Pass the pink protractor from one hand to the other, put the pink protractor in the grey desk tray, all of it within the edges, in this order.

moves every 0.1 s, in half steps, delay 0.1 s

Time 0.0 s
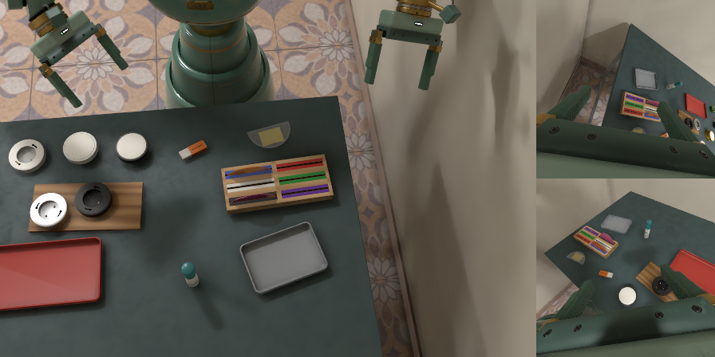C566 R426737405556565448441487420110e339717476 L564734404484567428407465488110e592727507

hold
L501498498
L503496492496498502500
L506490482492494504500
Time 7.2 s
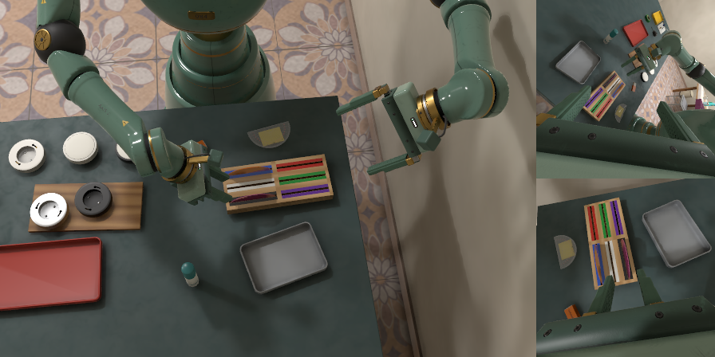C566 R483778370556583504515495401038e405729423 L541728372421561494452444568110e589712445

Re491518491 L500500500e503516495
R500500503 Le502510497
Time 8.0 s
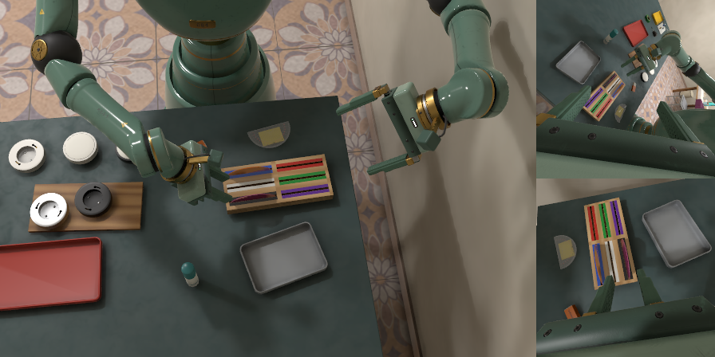C566 R484778370556583504515495401038e403733421 L541728372421561494452444568110e590715444

R519530504500498500500
R525538503
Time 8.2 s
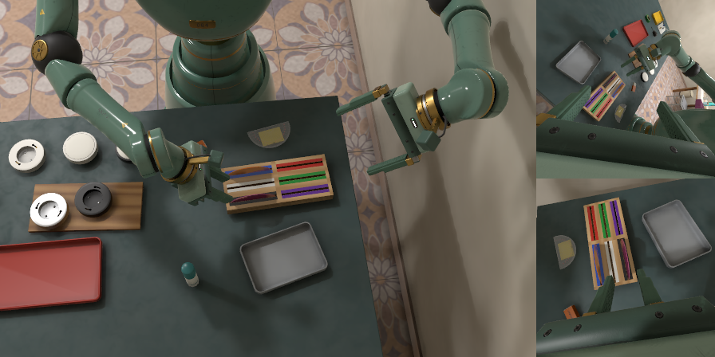C566 R484779370556583504516495401038e404733421 L541728372421561494452444568110e590715444

R525536503
R522534504
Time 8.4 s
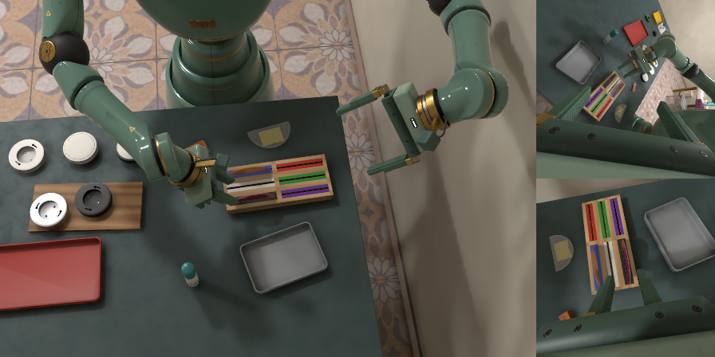C566 R487783371556583505517495402038e407734421 L541728372421561494452444568110e590715444

R519528504
R516524502
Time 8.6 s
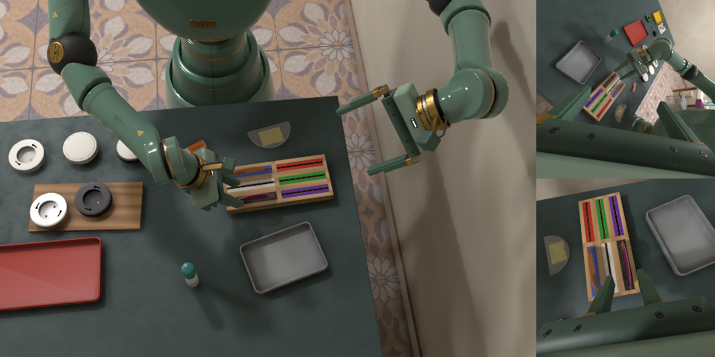C566 R489787371556583505516495401038e411735422 L541728371421561494452444568110e590715444

R513520502
hold
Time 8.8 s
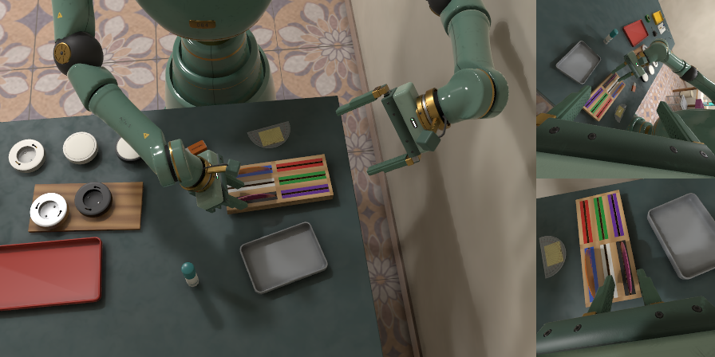C566 R491790371556583505516495401038e413736422 L541728372421561494452444568110e590715444

R502502501
hold
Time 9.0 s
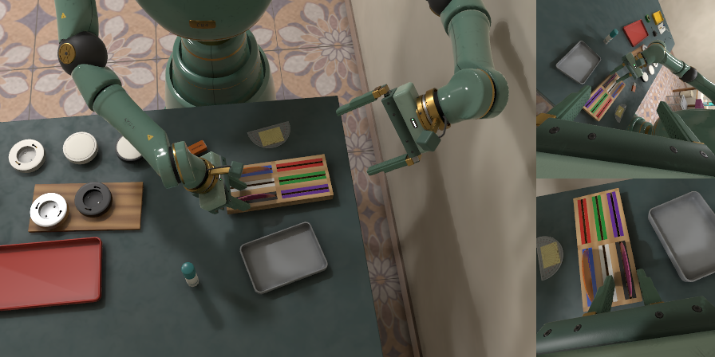C566 R492791371556583505516495401038e414736423 L541728371421561494452444568110e590715444

R500500500500500500462
hold
